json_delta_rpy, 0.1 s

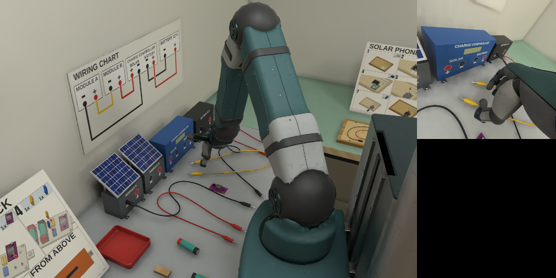R 352 -446 59, 27 6 -96, 16 -99 -2, 14, tips 17 26 107, 17 68 107, 6 43 74. Base. Camera 110 553 811, 18 -82 -54, -98 -22 0

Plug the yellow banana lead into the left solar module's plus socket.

{"arm": {"position": {"x": 0.2, "y": 0.0, "z": -6.8}, "rotation": {"roll": -0.2, "pitch": 0.1, "yaw": 0.2}}}
